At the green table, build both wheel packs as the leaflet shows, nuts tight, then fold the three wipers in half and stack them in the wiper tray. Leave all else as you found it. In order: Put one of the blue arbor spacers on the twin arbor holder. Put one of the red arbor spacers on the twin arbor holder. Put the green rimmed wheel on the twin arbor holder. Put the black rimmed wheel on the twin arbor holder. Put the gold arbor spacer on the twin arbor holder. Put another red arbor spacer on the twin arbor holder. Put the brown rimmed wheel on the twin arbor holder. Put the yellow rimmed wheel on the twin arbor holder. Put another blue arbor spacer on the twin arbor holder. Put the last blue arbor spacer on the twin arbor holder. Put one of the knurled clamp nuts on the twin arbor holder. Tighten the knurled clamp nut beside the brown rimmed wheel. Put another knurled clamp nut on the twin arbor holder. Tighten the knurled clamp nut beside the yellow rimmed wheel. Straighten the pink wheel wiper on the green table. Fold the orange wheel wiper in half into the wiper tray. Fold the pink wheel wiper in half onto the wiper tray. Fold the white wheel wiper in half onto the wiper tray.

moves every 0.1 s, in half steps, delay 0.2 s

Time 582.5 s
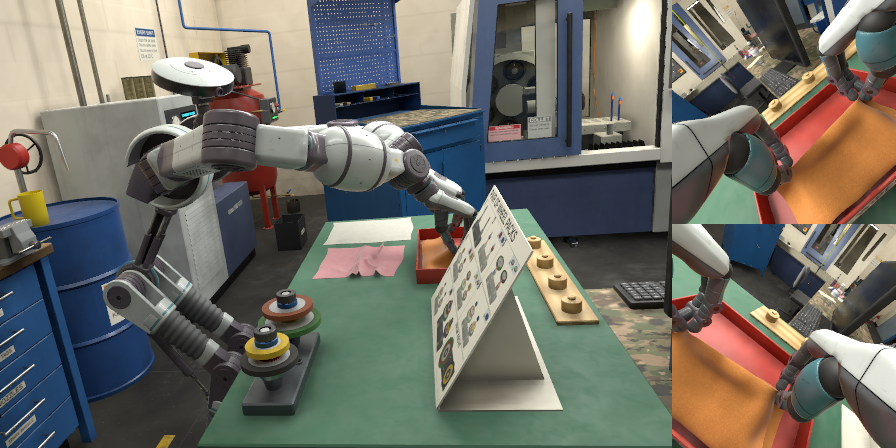C516 R567618581499600500600501499000t521551651i529570653m506568653e444528531 L570616629500600500406500534000t522446651i530430655m506433652e502558746

R518516498 L518520498
R518516498 L518518498
R517518496 L520520496
R515516498 L521518497
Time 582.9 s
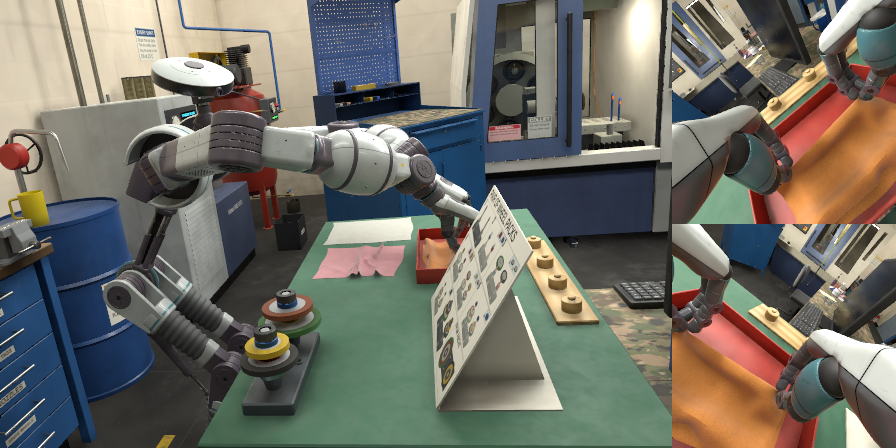C516 R570621581499600500600501499000t521551651i529570653m506568653e447529533 L574620628500600500406500534000t522446651i530430655m506433652e502559744

R514516499 L517516496
R513512498 L514512499
R510510498 L511510499
R507506498 L508508500
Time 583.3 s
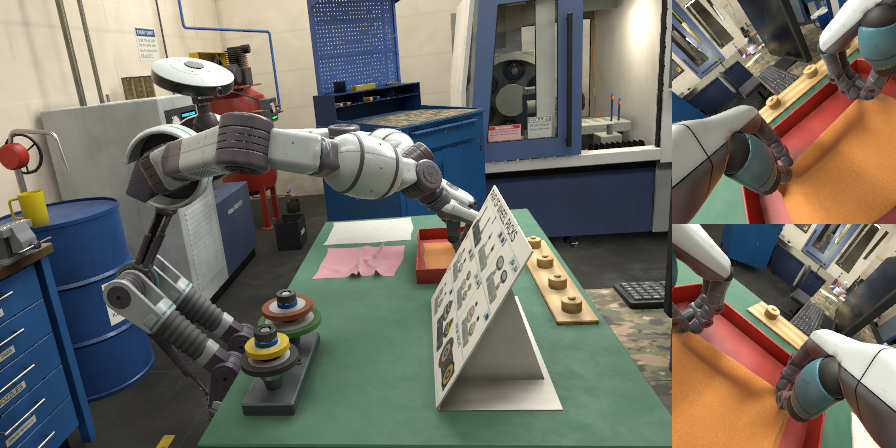C516 R574625580499600500600501499000t521551651i529570653m506568653e450530535 L578624628500600500406500534000t522446651i530430655m506433652e502562741

R504504498
hold
hold
hold
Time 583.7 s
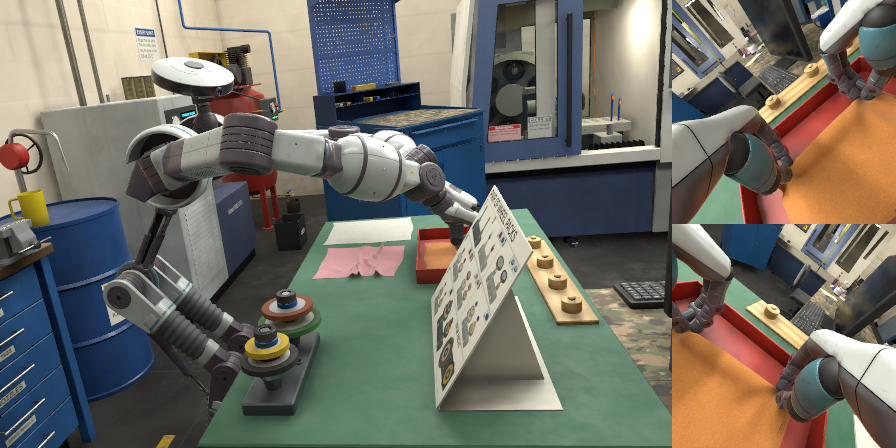C516 R575626580499600500600501499000t521551651i529570653m506568653e451531536 L579625627500600500406500534000t522447651i530430655m506433652e502563740

Rt501504499i500495499m500501500 Lt501489496i499511496m500501500
Rt501497501i501500500m500505501 Lt500500499i500504498m500496501
Rt500489502i500506501m500509502 Lt499512501i500495499m500491501
Rt500487502i500508501m500509502 Lt499515502i500492500m500489502
Rm500506501 Lt500514502m500493501
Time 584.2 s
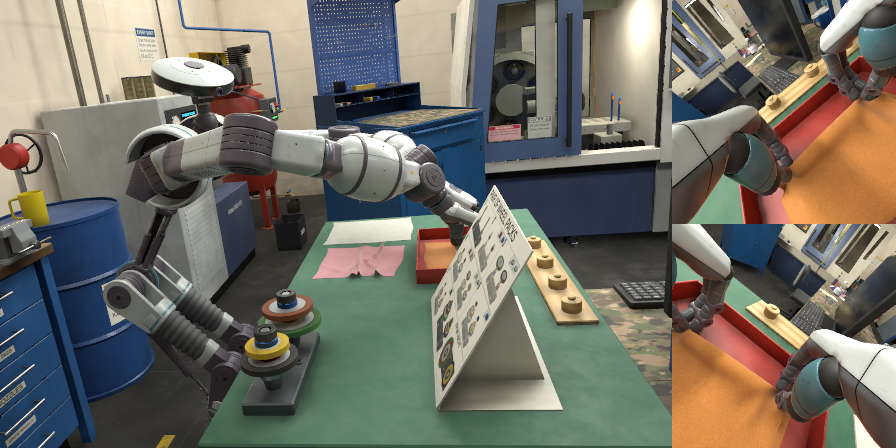C516 R575626580499600500600501499000t522550652i530570654m506571653e451531536 L579625627500600500406500534000t522448651i530430654m506431653e502563740

L500500500t500507501
Lt500502500
hold
hold
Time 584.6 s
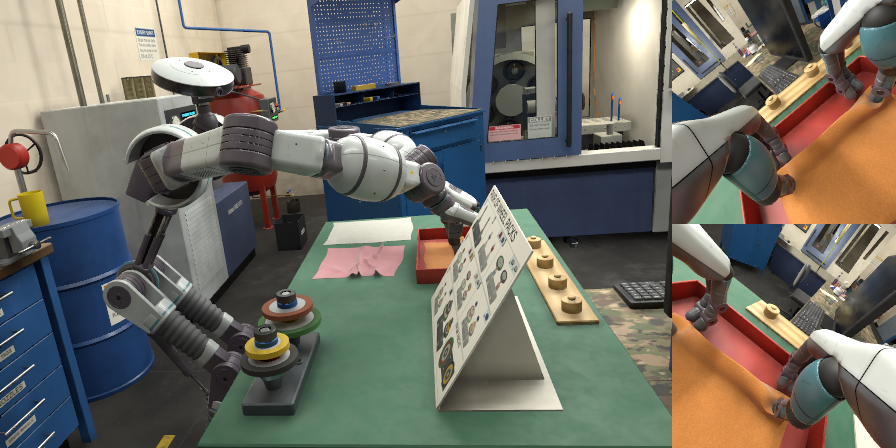C516 R575626580499600500600501499020t522538653i530578655m506578655e451531536 L579625627500600500406500534020t521462653i530422655m506422654e502563740

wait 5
R503498500 L507498498
R508496500 L515496498
R510492498 L518492498
R510490498 L518490498
R508484500 L517484496
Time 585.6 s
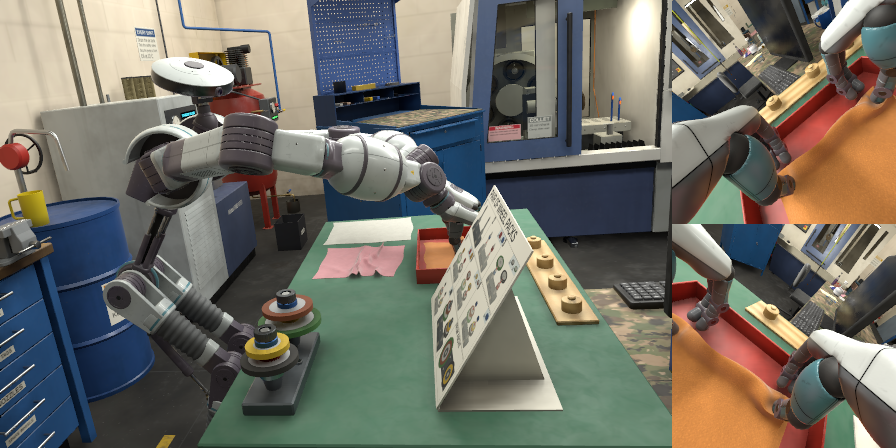C516 R576626580499600500600501499020t522538653i530578655m506579655e452531536 L581625627500600500406500534019t521462653i530422655m506422654e502563739

R508478500 L515480498
R504472498 L508472500e502480494
R501468499 L504468501
R499464499e491492495 L499462501
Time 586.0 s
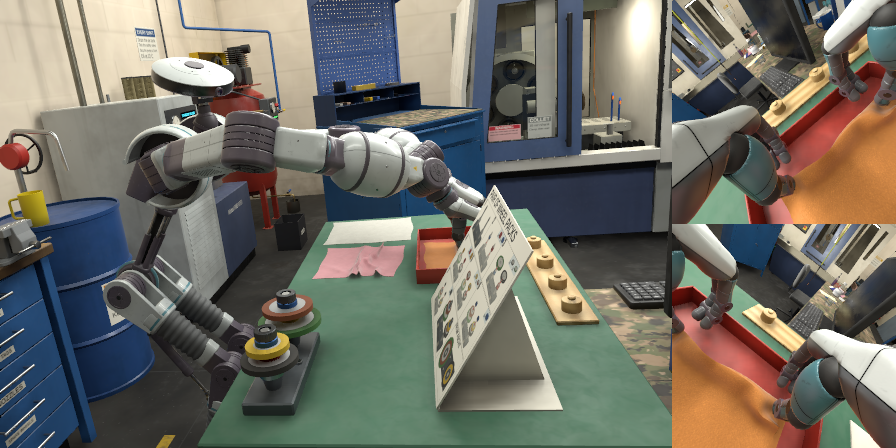C516 R578623580499600500600501499020t522538653i530578655m506579655e452530537 L584622627500600500406500534019t521462653i530422655m506422654e503562737

R496464499e490492494 L492464500
R494468500e488494492 L489468501
R495474503e494490498 L490474502
R496488502 L495486503
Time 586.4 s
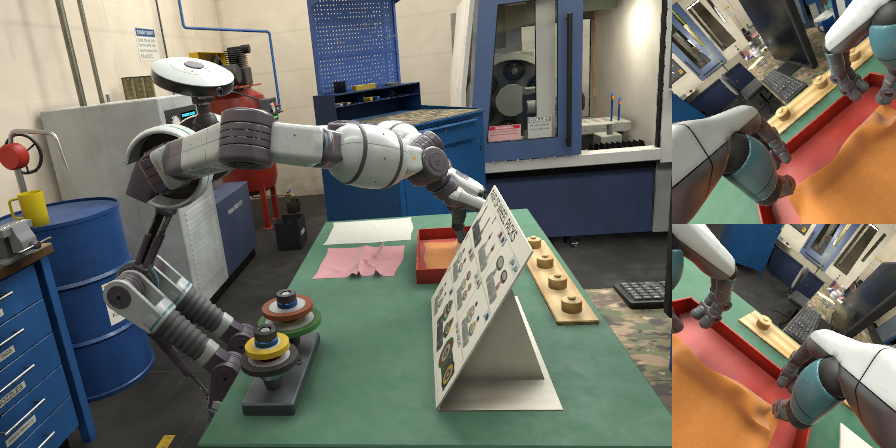C516 R578616579499600500600501499020t522538653i530578655m506579655e451528536 L584615627500600500406500534020t521462653i530422655m506422654e503557738

hold
hold
L500502497
hold
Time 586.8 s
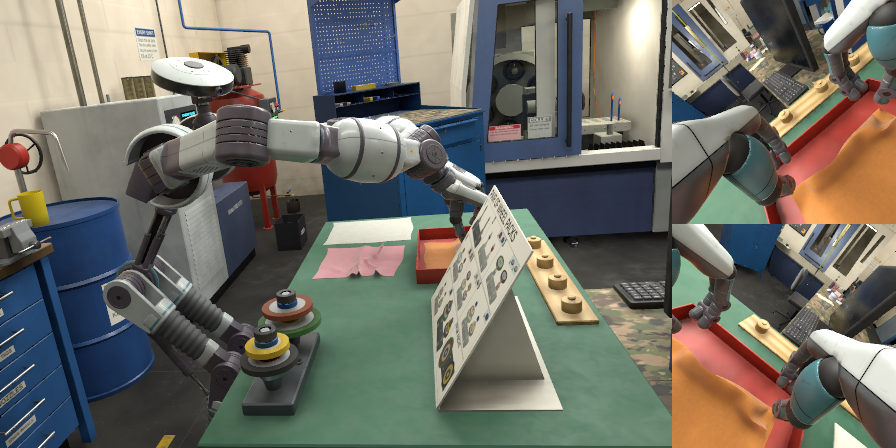C516 R577612580499600500600501499020t522538653i530578655m506579655e449527535 L583611627500600500406500534020t521462653i530422655m506422654e503555739

hold
R489496503t500499500i500501500m500501500 L490496502t500501500i500499500m500499500
R476492506 L478494504t500502500i500498500m500498500
R461488508500498500500t500497500i500503500m500503500 L462488506500498500500t500503500i500497500m500497500
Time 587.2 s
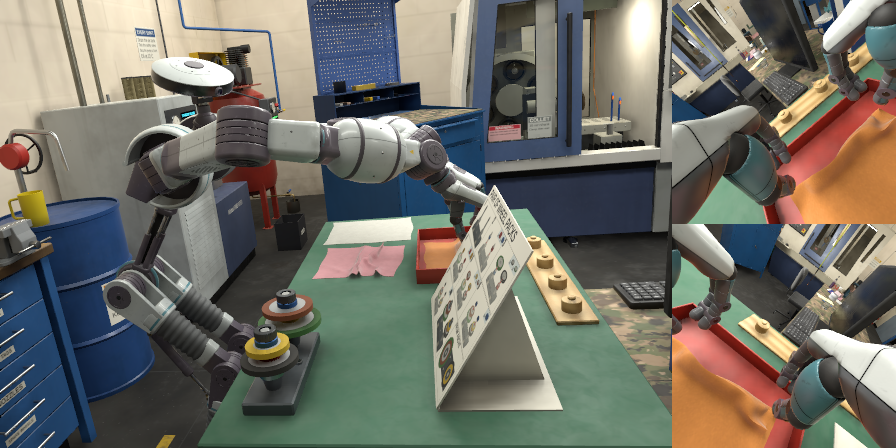C516 R577612580499600500600501499020t522538653i530578655m506579655e449527535 L583611627500600500406500534020t521462653i530422655m506422654e503555739

R450484511t500499500i500501500m500501500 L450486509t500502500i500499500m500498500
R437480516500496500500t500496500i500504500m500504500 L438482512500498500500t500504500i500496500m500496500e498484536
R429482517500496500500t500499500i500501500m500501500 L431482514500498500500t500502500i500498500m500498500e498482536
R425484519500496500500t500496500i500504500m500504500 L429484514t500505500i500496500m500496500e495484539
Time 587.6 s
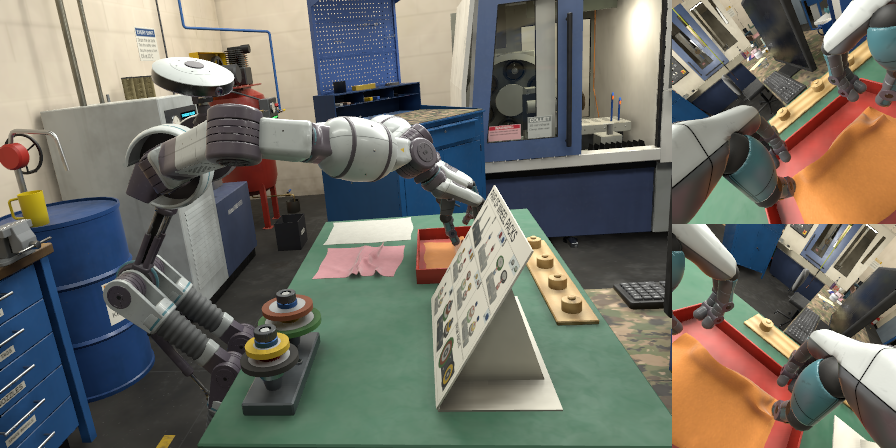C516 R570610581500600500600500500024t522536653i530580655m506581655e444525532 L576609628500600500406500533025t521465653i530419655m506419654e503555743

R423490517t500495500i500504500m500504500 L426490514501498501500i500497500m500497500e496490531
R426492517501498501500t500496500 L427494516i500497500m500497500e495494533
R425500519501500501500 L427502516500500503500e495498533
R425502519 L429504517500502503500e495498530
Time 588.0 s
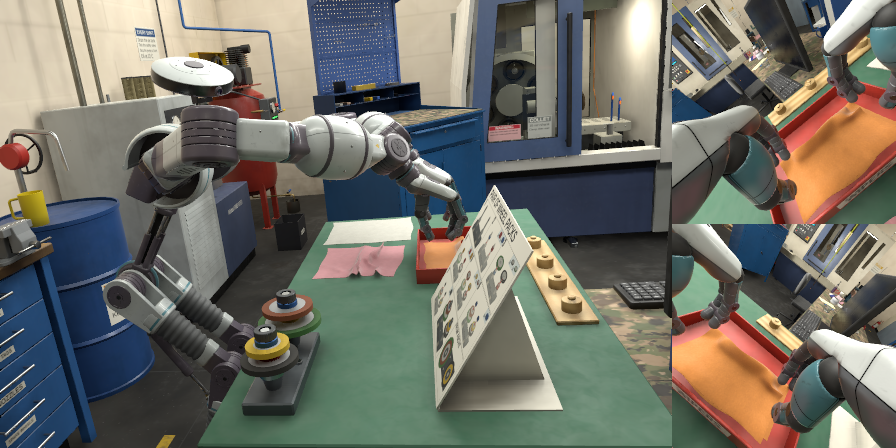C516 R554607585501600499600499502032t521532653i530584655m506585655e433524525 L561606631501600500405501532034t521469653i530415655m506415654e502551751

R422506519500502503500 L427506518e495500530
R425506519 L425506519501502501500e495500527
R425508519 L425506519501502501500e494502524
R425506519501502501500 L427506518e494502524
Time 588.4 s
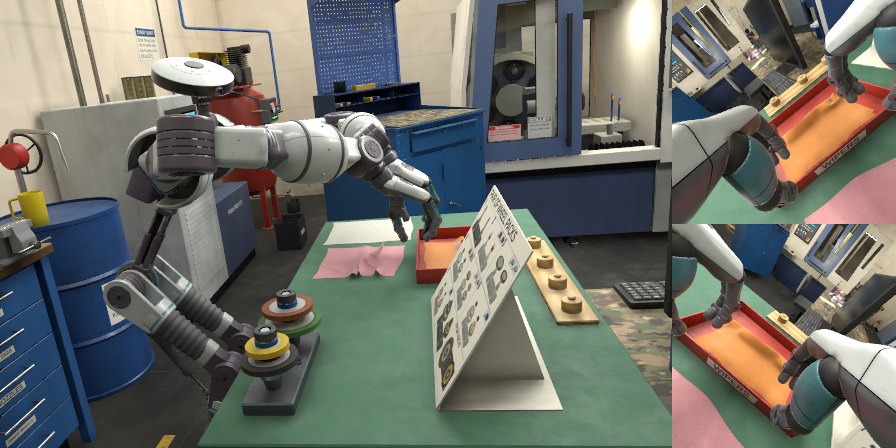C516 R538607589501600500600499502036t521530653i530586655m506586655e422527519 L546607634501600500405501532036t521470653i530414655m506414654e500551758

R423508517 L429508517500502503500e494502522
R423510517 L427510516e495504517
R426512517499502501500 L429512517501502501500e495504517
R429520517 L430520515501502501500e497510513
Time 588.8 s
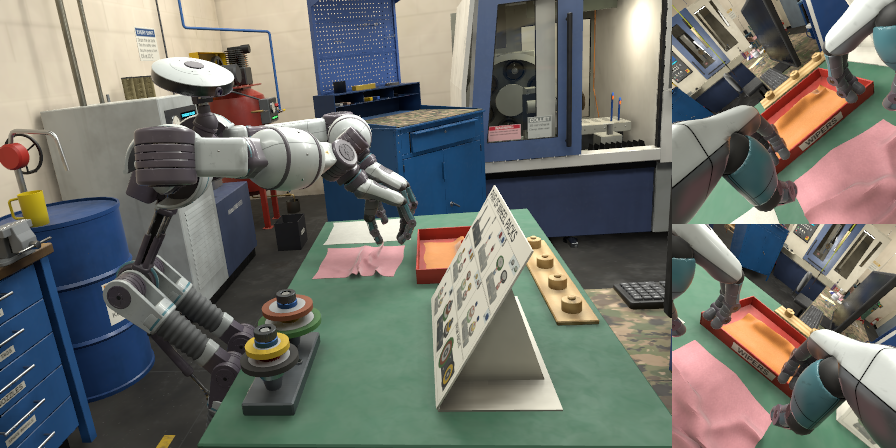C516 R522609592500600500600500500036t521530653i530586655m506586655e412531515 L530608638501600500406501533036t521470653i530414655m506414654e499552764

R434526517 L437524514e498512509
R441532512 L444532512500502503500e498518506
R450532509501502501500 L452532508e498520506
R462528506 L465526506e499514501
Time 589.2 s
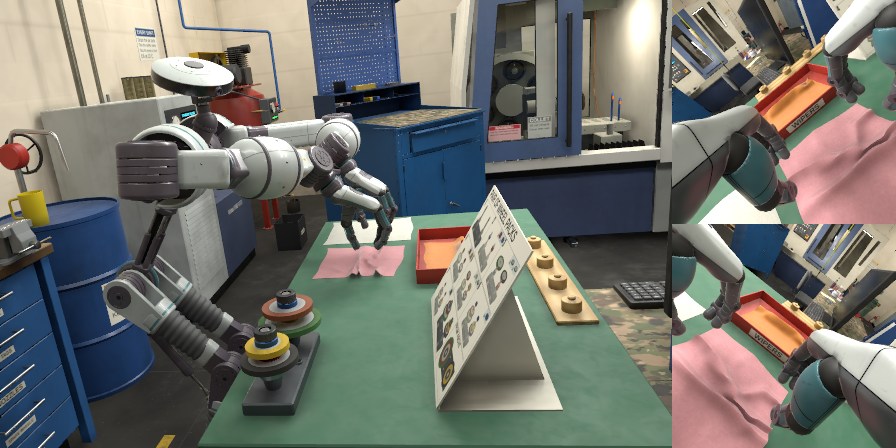C516 R507612596500600500600500499036t521530653i530586655m506586655e404536512 L516612641501600500406501535036t521470653i530414655m506414654e498554767

R476522506 L476520503
R487512502 L487510502
hold
hold
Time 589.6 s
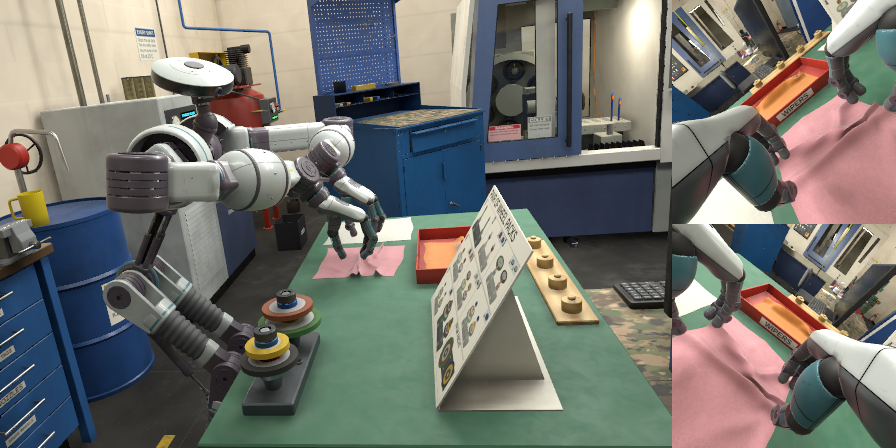C516 R499618597500600500600500498036t521530653i530586655m506586655e399540510 L508617642500600500406500535036t521470653i530414655m506414654e498557768

hold
R500502500t500505500i500496500m500496500 L503504500t500502500i500498500m500498500
R500504500t500506500i500495500m500494500 L504506498
R499508501t500506500i500494500m500494500 L504508498
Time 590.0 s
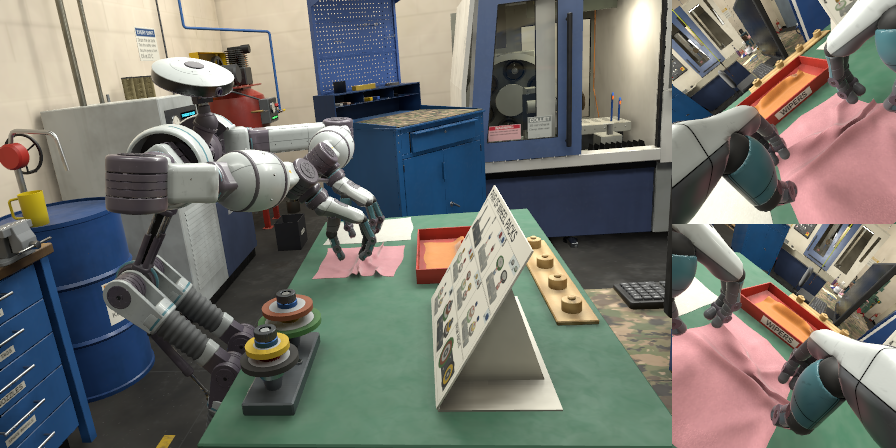C516 R498618597500600500600500498036t521530653i530586655m506586655e399540510 L507618643500600500406500535036t521470653i530414655m506414654e498557768

R497512503t500504500i500495500m500495500 L506510500
R496514502t500503499i500497499m500498499 L506514500
R496514502t499500500i500498500m500498500 L507516501
R496514502t500501500i500499500m500499500 L506514500
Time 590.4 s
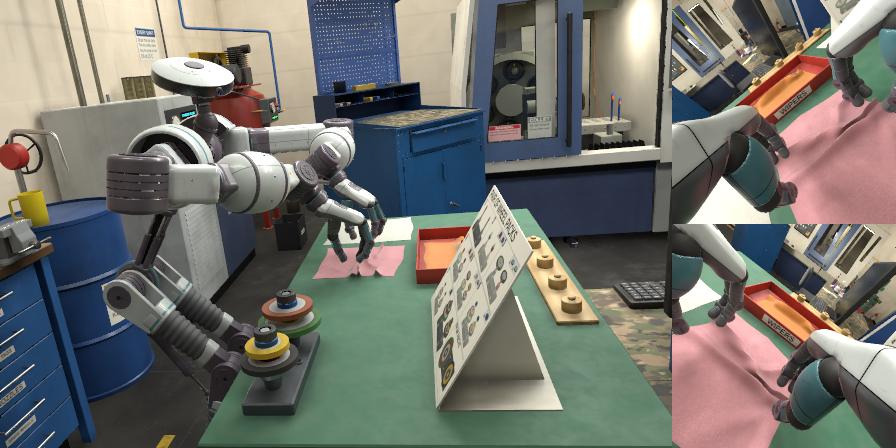C516 R498620598500600500600500498022t521537653i530579655m506579655e399540510 L508619642500600500406500535039t521472653i530412655m506412654e498558768

R497512503t500505499i500496499m500497499 L506512500
R499510501t500499500i500499500m500499500 L506510500
R499506501t500499500i500501500m500501500
R499504499t500498501 L501502501
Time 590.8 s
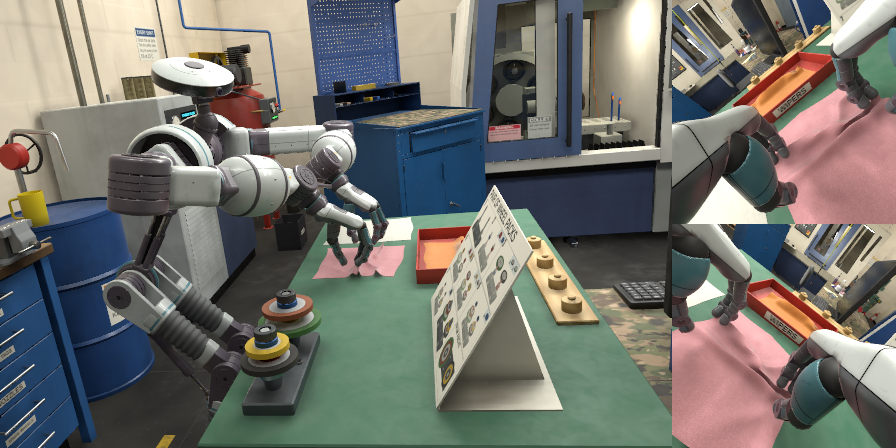C516 R497623598500600500600500498016t521540653i530575654m506577654e400541510 L510622642500600500406500535039t521472653i530412655m506412654e498560768

Rm500501500 L500500500
R500500500
hold
hold
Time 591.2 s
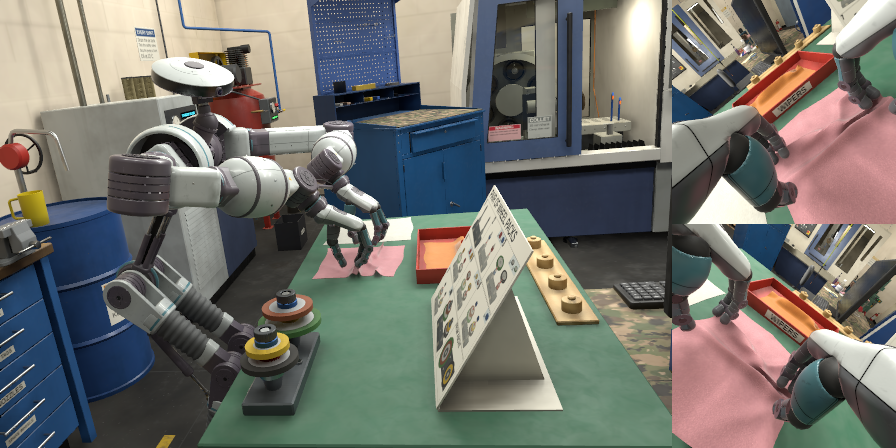C516 R497624598500600500600500498020t521538653i530577654m506578654e400541510 L510623642500600500406500535039t521472653i530412655m506412654e497561768

R494500500 L500502500
R492500500
R492502500 L500504500
R496504502 L500504500
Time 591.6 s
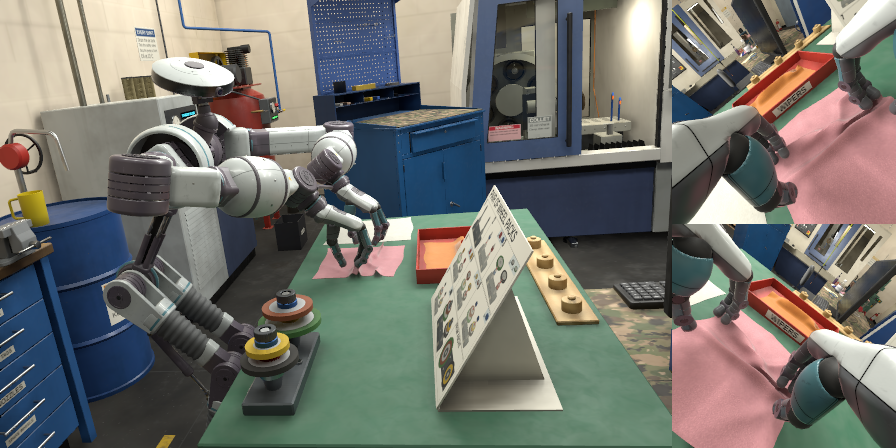C516 R496624598500600500600500498019t521538653i530577654m506578654e400541510 L510623642500600500406500535039t521472653i530412655m506412654e497561768

R499506501 L500506500
R503506500 L500506500
R503508500 L500508500
R503508500 L500508500
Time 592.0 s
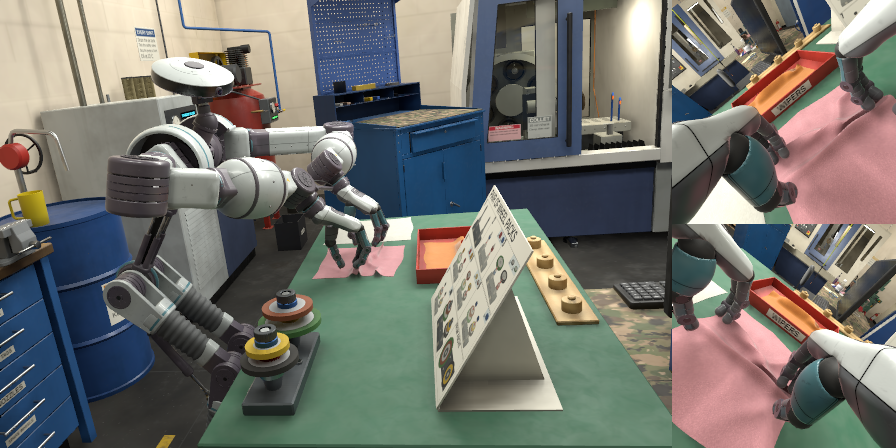C516 R496624598500600500600500498019t521538653i530577654m506578654e399542510 L510624642500600500406500535039t521472653i530412655m506412654e497562768

R504508498 L500506500
R504506498 L500504500
R503504500
L500502500
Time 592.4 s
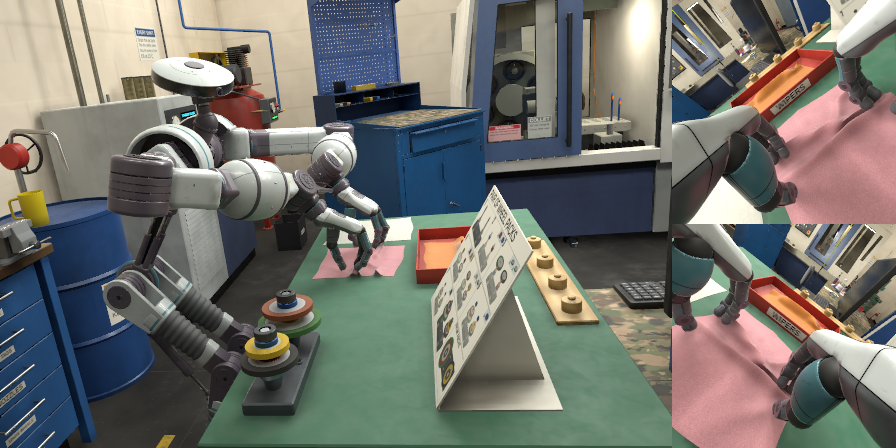C516 R497626598500600500600500498019t521538653i530577654m506578654e400541510 L510625642500600500406500535039t521472653i530412655m506412654e497563768

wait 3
R500504500 L500504500
L500506500
R500504500m500501501 L500508500
R501504499 L500506500
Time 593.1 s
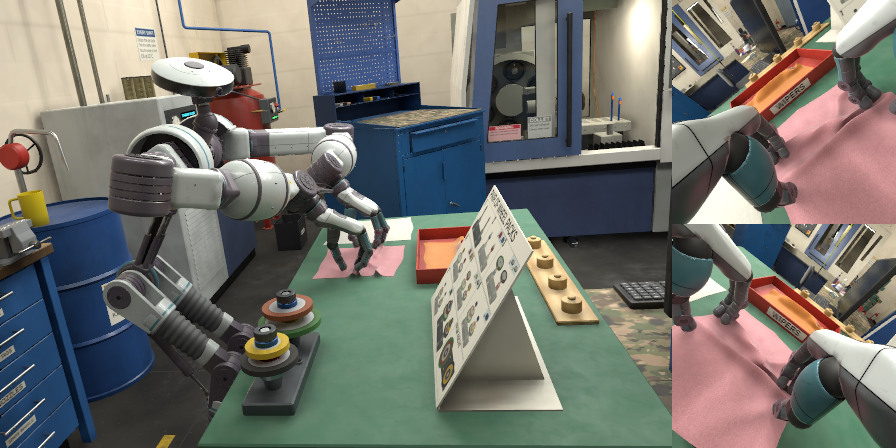C516 R497626598500600500600500498019t521538653i530577654m506577654e401541510 L510626642500600500406500535039t521472653i530412655m506412654e497563768

L500508500
R500506500m500503502 L500508500
L500508500
Rm500504502 L500508500
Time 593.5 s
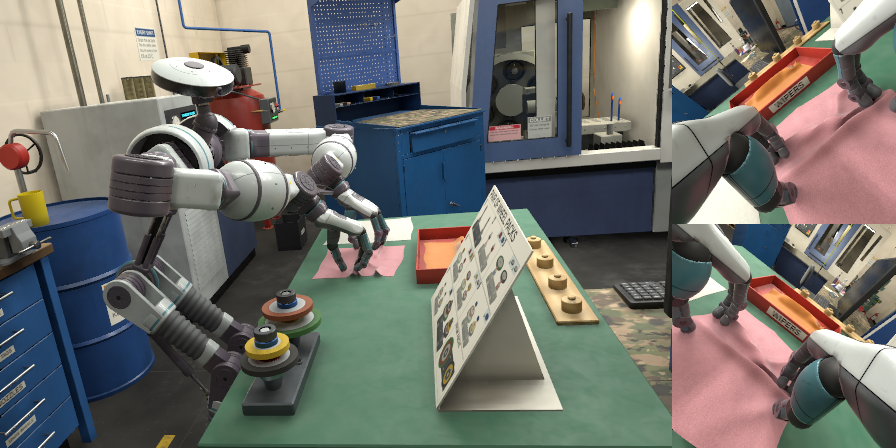C516 R497627598500600500600500498018t521538653i530577654m506576654e401541510 L510627642500600500406500535039t521472653i530412655m506412654e497564768

Rm500501500
R503502500m500500499
R503506500
Lt501501500
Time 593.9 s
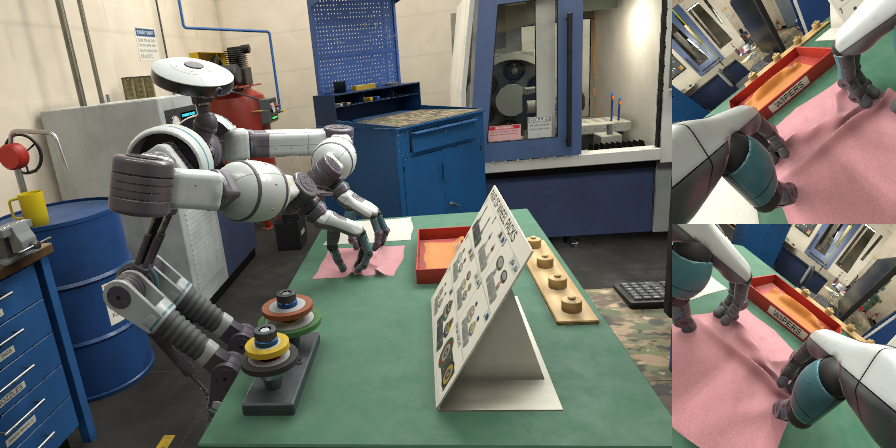C516 R497627598500600500600500498020t521538653i530577654m506579655e401542510 L510628642500600499406500535040t521472653i530412654m506412654e497565768

R500504500
Lm500499501
Rm500499500
Lt501500501
hold
R501504499 L500506500i500499500
R501506499 Lt501499500i500501500m500501500
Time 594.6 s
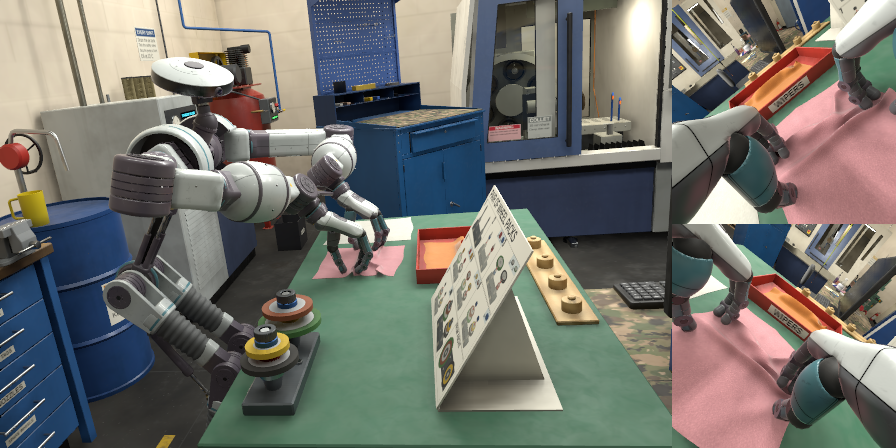C516 R497628598500600500600500498019t521538653i530577654m506578654e401542510 L510628642500600500406500535040t521472653i530412655m506412654e497565768

R501506499 Lt501496499i500502500
R501506499 Lt501491498i500505499m500503499
Rm500501500 Lt501487497i500508498m500504499
L500506500500500500500t501488497i500509498m500504499
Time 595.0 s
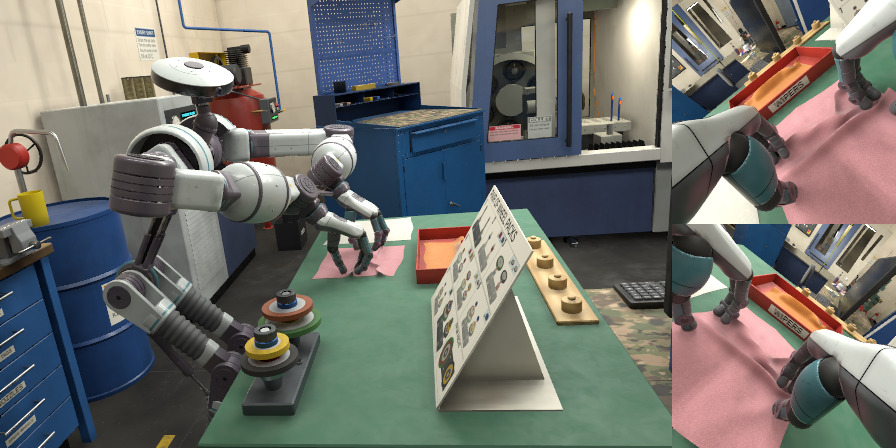C516 R497629598500600500600500498019t521538653i530577654m506577654e402542510 L510628642500600500406500535037t522470653i530412655m506412654e497564768

Lt501490498i500506499m500505499
R500506500t500501499 L499506501i500505499m500505499
Li500503500m500505500
L500506500t499500500i500500501
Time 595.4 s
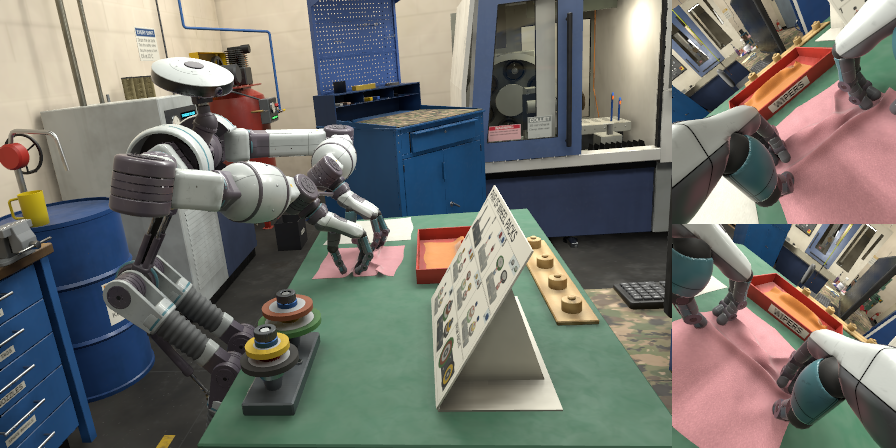C516 R497629598500600501600500498019t521538653i530577654m506578654e402542510 L510628642501600499406501535017t523456650i530422653m506415653e497565768

Lt499503501i500498501
Rt501502500 L499508501t499504502
Rt501506499i500497500m500499500 Lt499504502i500498501
Rt501510498i500495499m500497499 Lt499502501
L499508501501500501500t500497500i500502500m500504500
R500506500t500504499 Lt500493498i500504499m500506499
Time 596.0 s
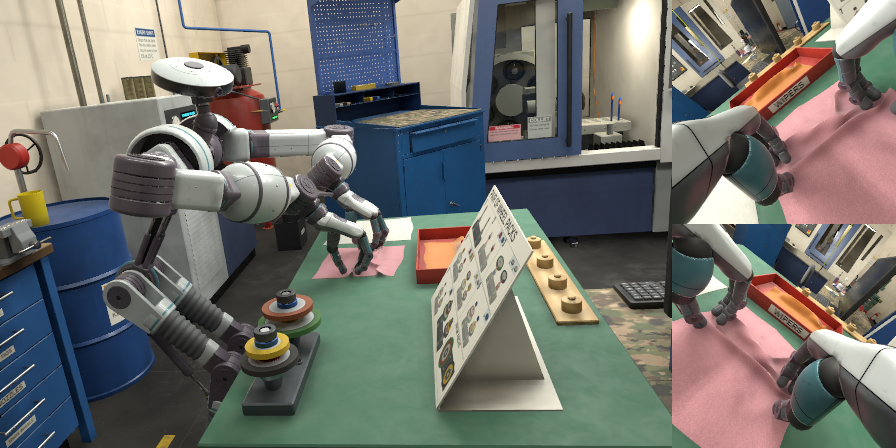C516 R497629598500600500600500498018t521539653i530577654m506578654e402542510 L510628642501600499406501535017t522457651i530423653m506417653e497565768

Rt500499500i500498499 L499508501t500491497i500506498m500507499
Rt500499500i500497499 Lt500490497i500506498
R500506500t500504499i500494499m500498500 L499506501m501505499
R501506499t501509498i500492498m500497500
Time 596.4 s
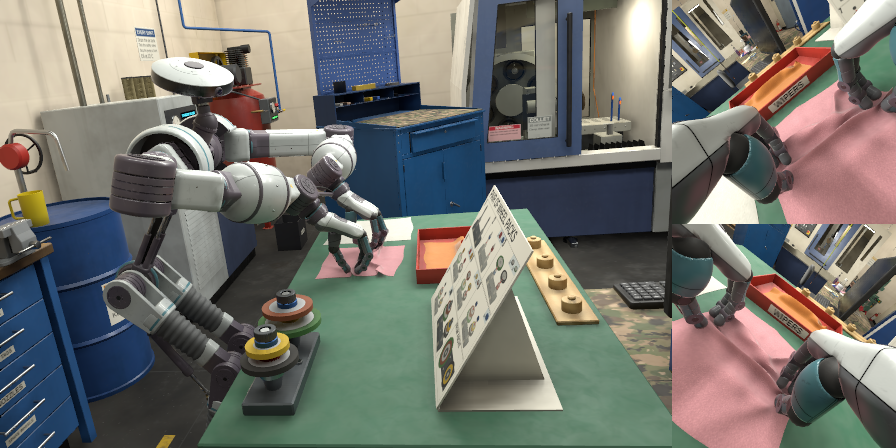C516 R497629598500600500600500498009t522546651i530575654m506575653e402542510 L510628642501600500406501535008t522452650i530427652m505420653e497565768

R501506499t501509497i500492497m500497499 Li500502500m500504500
R501506499t501507498i500492498m500497499 Li500503500m500504500
Rt500506498 Lt500497500
R500506500m500498500 L499508501t501496499i500504499m500504499
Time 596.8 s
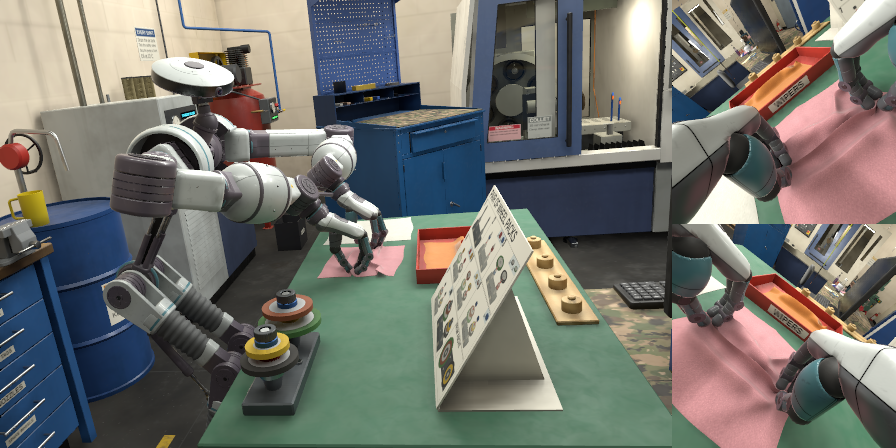C516 R498629598500600501600500498001t523550650i530571653m506573653e402542510 L510628642501600500406501535002t522448649i530429652m506423653e497565768

Rt500507498i499494498m500498500 Lt501495499m500504499
Li499505499m500505499
Rm500498500
Rt501508497i500493498m500497499 Lt500495498
L500508500t501494498i500506498m500502500
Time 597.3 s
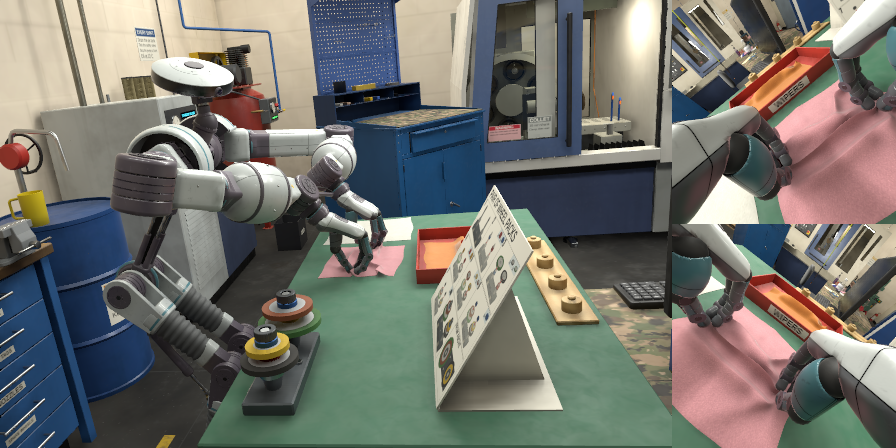C516 R498629598500600501600500498000t522550651i529570653m506571653e402541510 L510628642501600500406501535001t523448650i530429653m506425653e497565768

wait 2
R499504499 L500506500m500501500
L500504500
R499502499 L500502500
R500500500 L499500501i500507498
R500498500 L500498500
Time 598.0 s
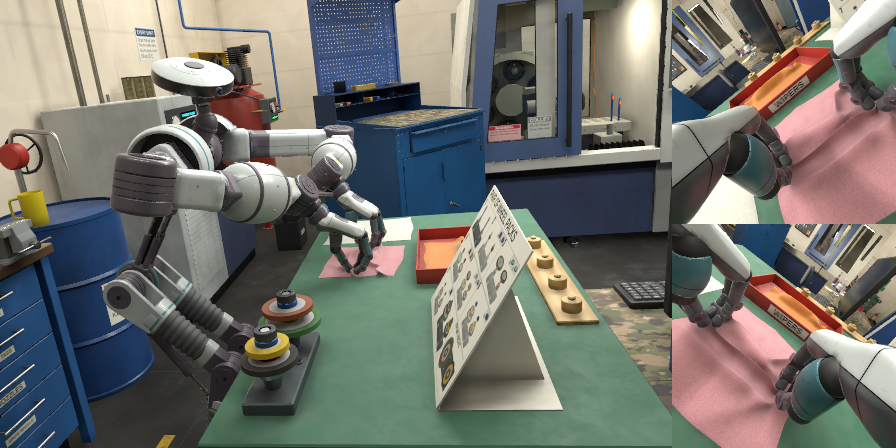C516 R498629598500600501600500498000t522550651i530570653m506570653e402542510 L510628642501600500406501535000t522448650i530429653m506429653e497565768

R500496500 L500496500t501493498
R500494500 L500496500m500502499
R500492500 L500494500
R500492500 L500492500
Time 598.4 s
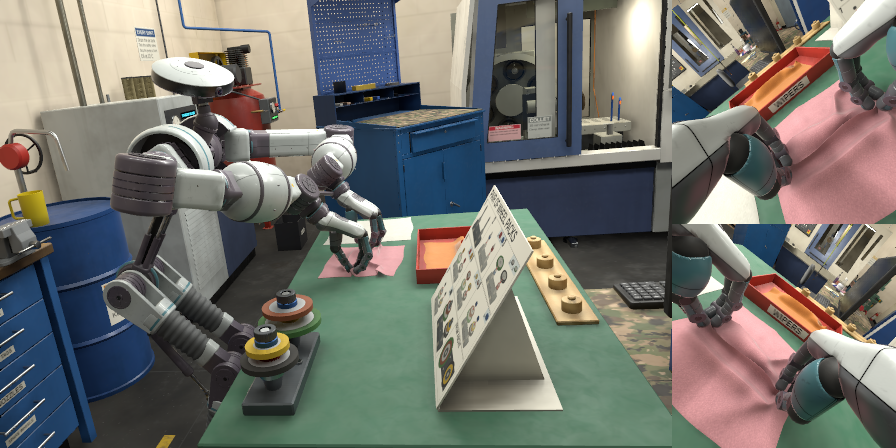C516 R498628598500600500600500498000t522551650i530570653m506570653e402541510 L510627642500600500406500535000t522448650i530429653m506429653e497565768

R500492500 L500490500
R500490500 L500488500
R500486500 L500486500
R500484500 L500484500
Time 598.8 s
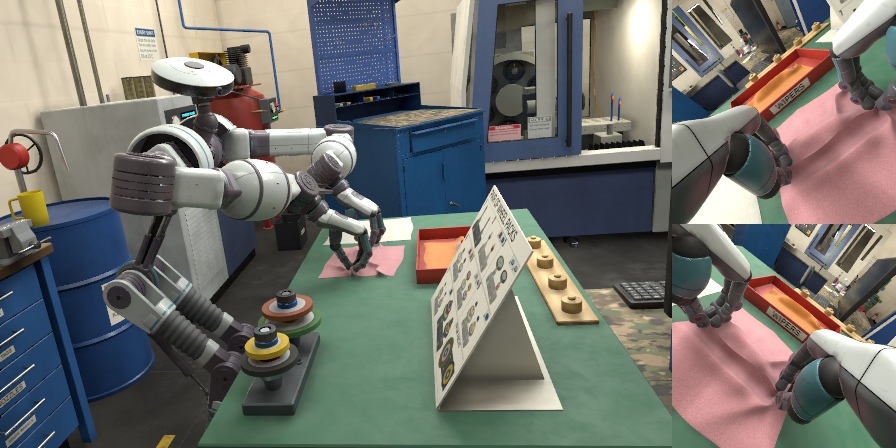C516 R498627598500600500600500498000t522551650i530570653m506570653e402541510 L510626642501600500406501535000t522448650i530429653m506430652e497564768

R500482500 L500482500
R500480500 L500480500e501482501
R500478500 L500478500
R499474499 L500474500
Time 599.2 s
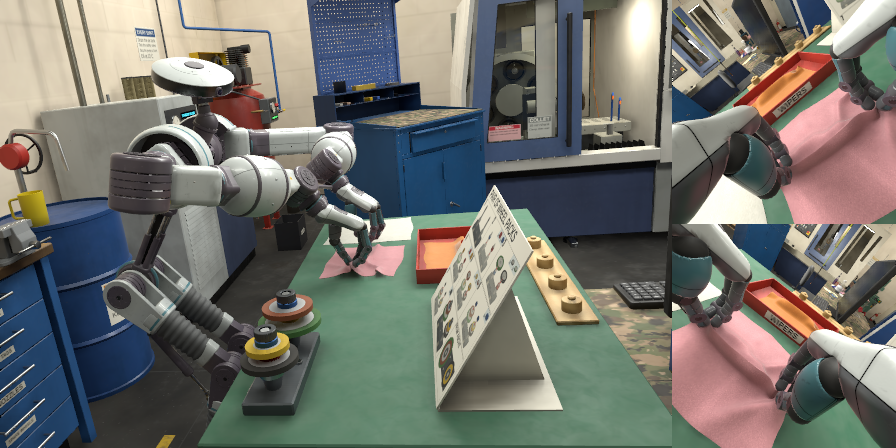C516 R498623598500600500600500498000t522551650i530570653m506569653e401540510 L510622642501600500406500535000t522448650i530429653m506430652e497562768

R500472500 L500472500
R501470499 L501468499
R504468498 L504468498
R510464495 L505466497e501478499
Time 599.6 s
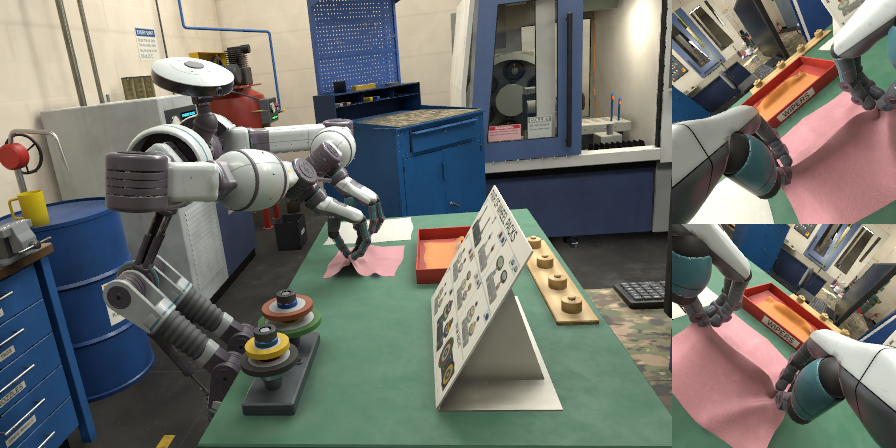C516 R498618598500600500600500498000t522551650i530570653m506569653e399539510 L510617642501600500406501535000t522448650i530429653m506430652e498559768

R515462495 L510462495e503472497
R519460493 L511460494e502472494
R518462492 L514462494e501476499
R519456493 L514456494
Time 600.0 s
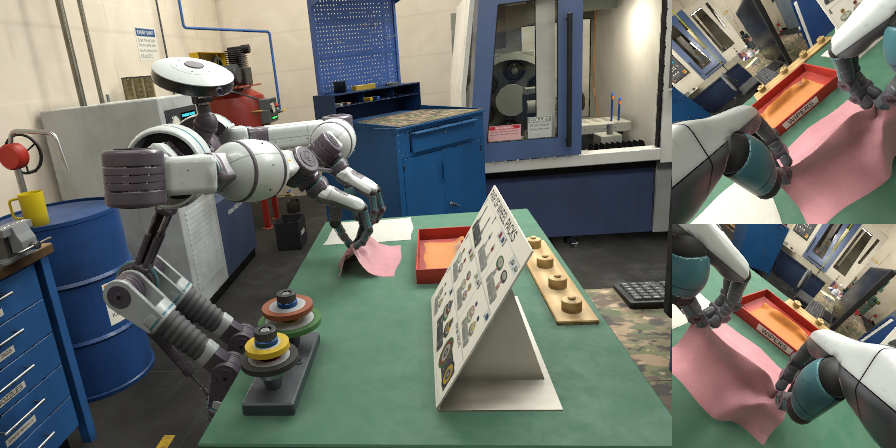C516 R500610597500600500600500498000t522551650i530570653m506569653e398537510 L511609642501600500406501535000t522448650i530429653m506430652e498554767

R518458492e503488503 L512458495
R518458492e503490503 L511458494
R519458490e504488504 L512458492
R521456492e507488504 L512456492
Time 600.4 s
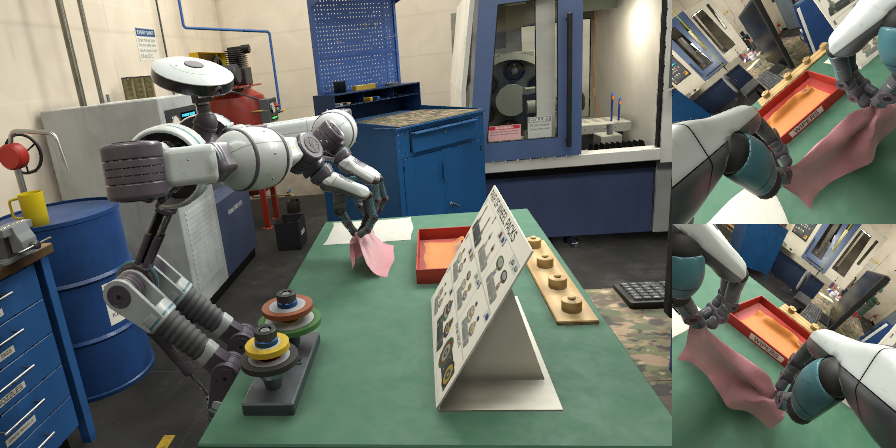C516 R504601595500600501600500498000t522551650i530570653m506569653e399534511 L514601641500600500406500535000t522448650i530429653m506430652e498549766

R521458492 L512458492
R518460495 L514458494
R518462492 L512462495
R517464493 L510464495e500478494
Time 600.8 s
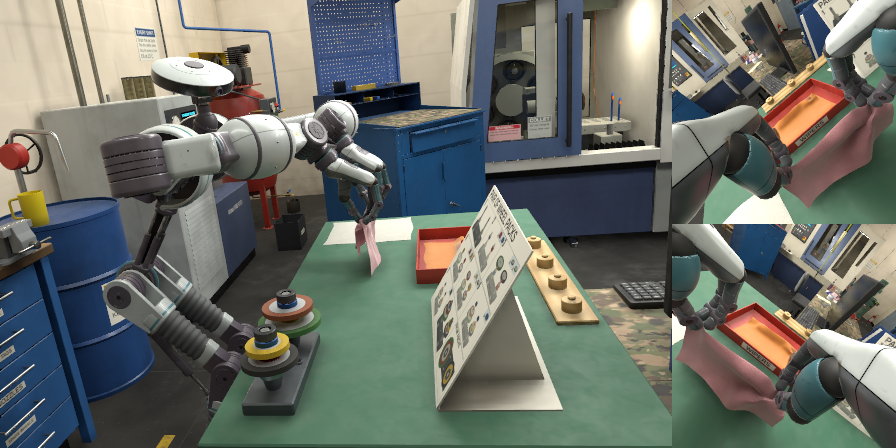C516 R508592594500600501600500498000t522551650i530570653m506569653e400532511 L517592639500600500406500535000t522448650i530429653m506430652e498545765

R514466494 L510466495e500478494
R512472495 L510472495e500482494
R510478495 L505478497e500488497
R508486497 L504486498e500494497
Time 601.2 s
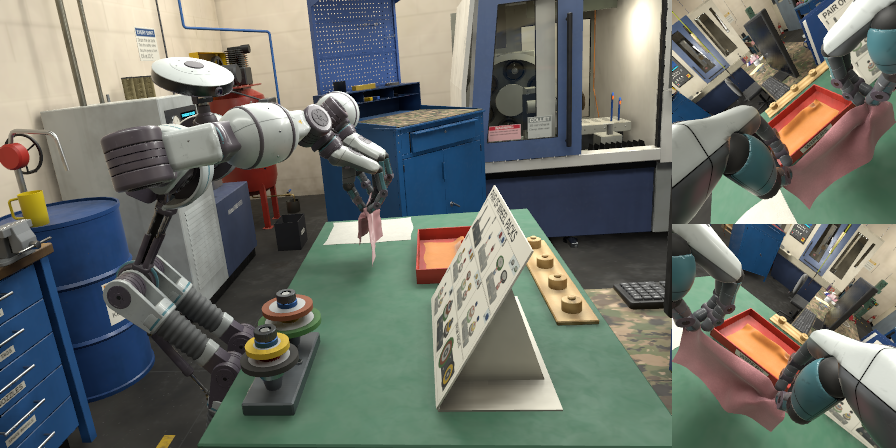C516 R511585592500600501600500498000t522551650i530570653m506569653e401529512 L519584638500600500406500535000t522448650i530429653m506430652e498540764

R504488498 L504488498e499490501
R503494500 Le500496500
hold
hold
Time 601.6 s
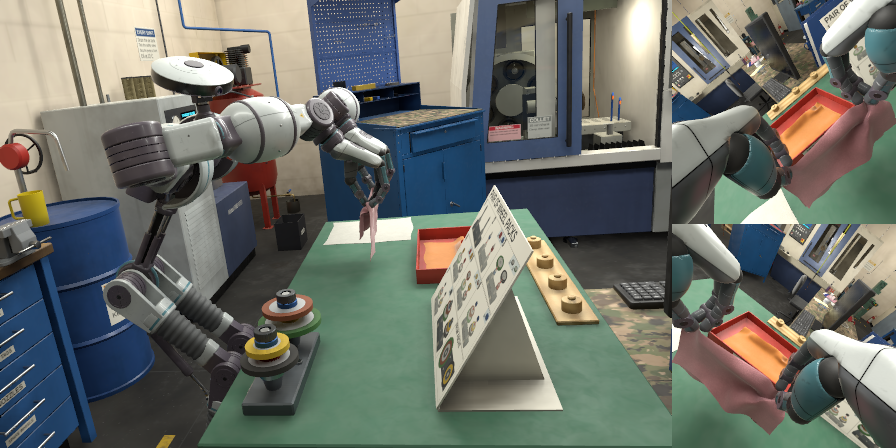C516 R513582592500600501600500498000t522551650i530570653m506569653e402527512 L520581637501600500406500535000t522448650i530429653m506430652e498538763

R501496499499500499500
L500500500
hold
hold
